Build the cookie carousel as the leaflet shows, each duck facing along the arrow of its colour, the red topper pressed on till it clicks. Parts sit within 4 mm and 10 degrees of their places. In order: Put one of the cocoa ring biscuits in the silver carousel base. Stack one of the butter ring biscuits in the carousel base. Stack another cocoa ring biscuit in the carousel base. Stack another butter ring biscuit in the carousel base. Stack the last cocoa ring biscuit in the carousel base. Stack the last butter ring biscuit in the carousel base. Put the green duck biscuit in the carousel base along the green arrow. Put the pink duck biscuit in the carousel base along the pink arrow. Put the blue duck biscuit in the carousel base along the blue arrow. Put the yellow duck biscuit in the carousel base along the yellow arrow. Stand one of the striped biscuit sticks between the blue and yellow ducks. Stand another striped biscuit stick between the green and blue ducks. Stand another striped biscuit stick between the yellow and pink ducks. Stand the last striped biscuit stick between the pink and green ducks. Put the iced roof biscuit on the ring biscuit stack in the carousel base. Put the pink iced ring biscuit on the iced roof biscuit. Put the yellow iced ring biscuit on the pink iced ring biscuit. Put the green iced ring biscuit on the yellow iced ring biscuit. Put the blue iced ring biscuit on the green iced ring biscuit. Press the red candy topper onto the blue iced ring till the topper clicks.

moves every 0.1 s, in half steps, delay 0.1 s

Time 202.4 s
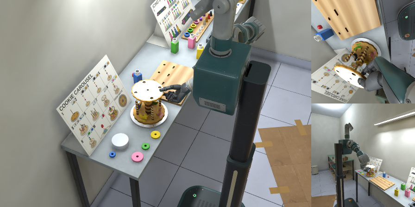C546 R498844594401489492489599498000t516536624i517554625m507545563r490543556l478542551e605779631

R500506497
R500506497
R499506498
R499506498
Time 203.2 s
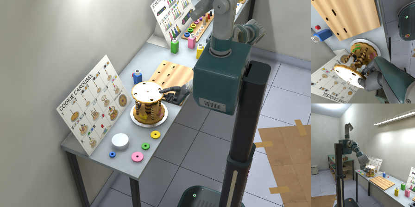C546 R498847594401489492489599498000t516536624i517554625m507545563r490543556l478542551e606781629

hold
R500500497499500498500
R500504497499500496500
R499508496500500494500
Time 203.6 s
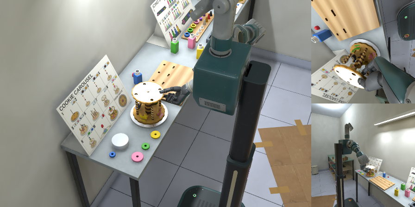C546 R498847594401490492490599497000t516536624i517554625m507545563r490543556l478542551e606781629

R499510496
R499510498
R500510497
R500508497
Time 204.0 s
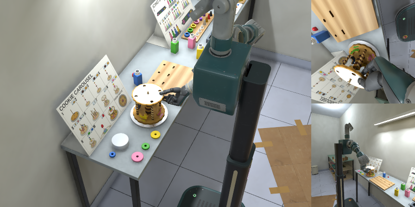C546 R498849594401492492492600498000t516536624i517554625m507545563r490543556l478542551e605782629

R499508496
R497508497
R499510498
R500510497
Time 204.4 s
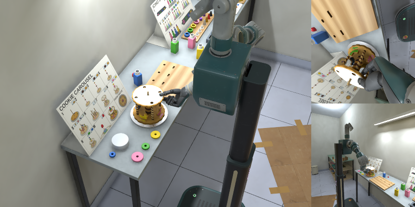C546 R498852594401492492492600498000t516536624i517554625m507545563r490543556l478542551e605783628

R500510497
R500508497
R499508498
R499508498
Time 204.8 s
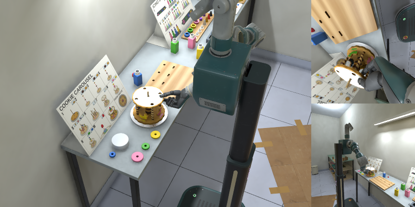C546 R498854594401492492492600498000t516536624i517554625m507545563r490543556l478542551e606785627

R497510497
R499510496
R500508497
R500508497
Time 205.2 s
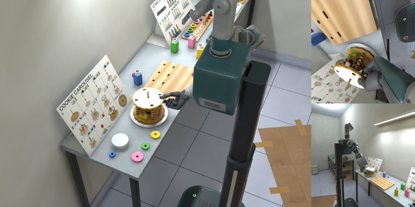C546 R498856594401492492492600498000t516536624i517554625m507545563r490543556l478542551e606787625

R500510497
R499510498
R499508498
R500508497
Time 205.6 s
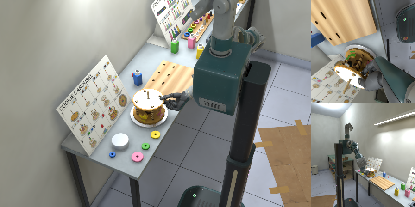C546 R498859594401492492492600498000t516536624i517554625m507545563r490543556l478542551e606789624

R500510497
R499508496
hold
hold
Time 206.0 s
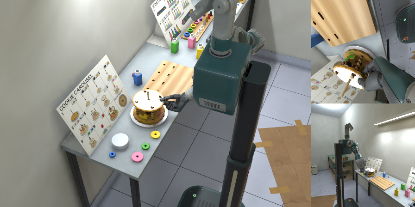C546 R498860594401492492492600498000t516536624i517554625m507545563r490543556l478542551e606790623

R499498498
hold
hold
Rt501513496i501492497
Rt500504499i500497499
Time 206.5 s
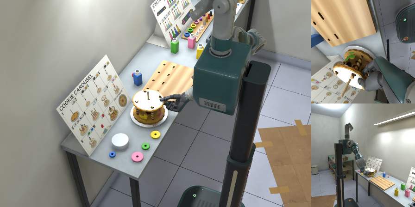C546 R498860594401492492492600498000t516536624i517554625m507545563r490543556l478542551e606790623

Rt500499500i500501500
Rt500499500
Rt500499500i500502500
Rt501498500i500502500
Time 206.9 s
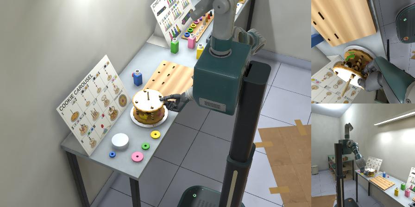C546 R498860594401492492492600498001t516534624i517555626m507545563r490543556l478542551e606790623

Rt500495500i499508500m500500502r500499501l500499501
Rt500492500i499510500r500500503l501498503
Rt499494500m500499507r500499504l500498505
Rt499498500i499504500m500499504r500497505l500499503
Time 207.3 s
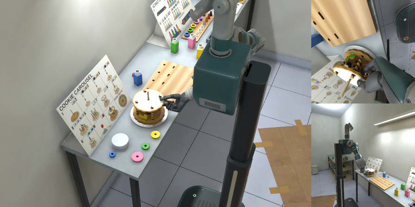C546 R498860594401492492492600498009t516529624i516562625m507545564r490542557l478540552e606790623

R500498497501498502500m500498505r500498505l500500502
R509498498501498507500m500499504r500499505l501500502
R520502502500498513500
R528504499502498514500i500501500r500500502l500500502e542508456
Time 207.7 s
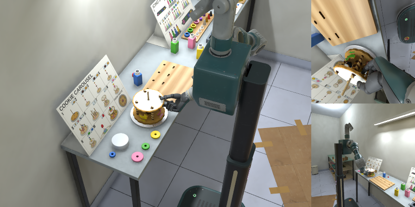C546 R499860594401489491490599498012t515527624i515566625m507542571r490540564l478539556e608791621

R534504484493502504500t500494500i500507500m499501502r500500501l500500502e540500463
R535502464480506488500t500488500i500512500e541494465
R529500457473506481500t500484500i500516500e520484493
R511498454473506481500t500483500i500517500l500500501e482480537
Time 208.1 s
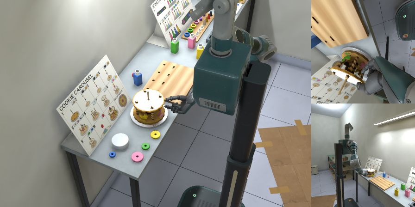C546 R506861591401488494488599491022t515521625i516573626m506543574r490540566l478539559e618792611

R497500460476506481500t500487500i500513500e454484557
R494504463479506481500t500492500
R492504454472508477500
R491504437463512469500
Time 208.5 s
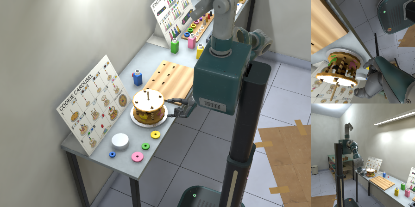C546 R508862582400501499501596473048t515504625i515590626m506543574r490540566l478539559e611788620

R487506429460514463500
R481506429461516460500
R476506431459518459500
R470506431461520457500
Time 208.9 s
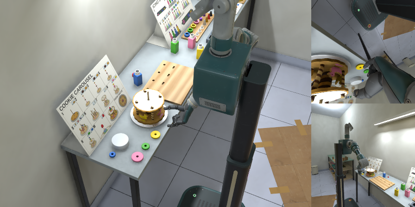C546 R505864569404527506520582446049t515503625i515591626m506543574r490540566l478539560e597792627

R463504432464522455500
R460504434468522454500
R458506436471522454500
R457506434472524452500
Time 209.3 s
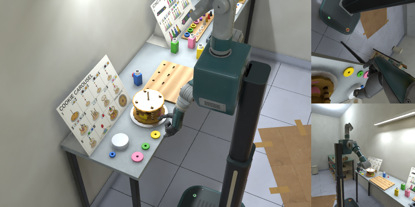C546 R498866554419559509532555423049t515503625i515591626m506543574r490540566l478539560e580802625

R457506434476524450500e414550452
R455506436480524449500e415546444
R452506438483526449500
R451506442484526448500
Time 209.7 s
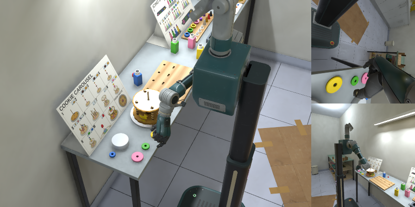C546 R489869541448585507532527409049t515503625i515591626m506543574r490540566l478539560e561813614

R447508450487524448500
R439508460490524448500
R436506471493524448500
R432506482497524450500e402484444
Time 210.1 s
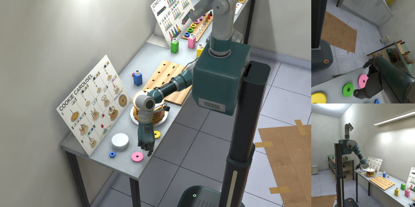C546 R479871530487599504521507402049t515503625i515591626m506543574r490540566l478539560e540817600

R441506490499518459500e416478454
R459508495499512474500e445482463
R482508497500508487500
R496504498500504494500
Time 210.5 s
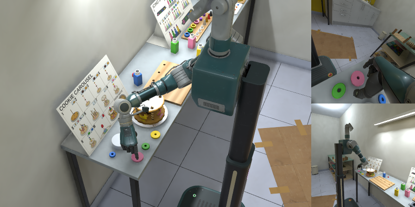C546 R467873527518598502508500400049t515503625i515591626m506543574r490540566l478539560e523813589

R499500498
hold
hold
hold
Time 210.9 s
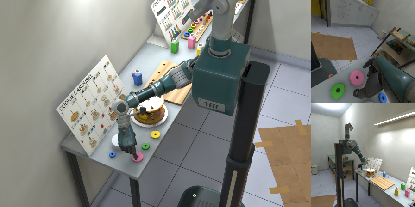C546 R466873527521598501507500400049t515503625i515591626m506543574r490540566l478539560e522813588

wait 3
R503500500
hold
R503500497
hold
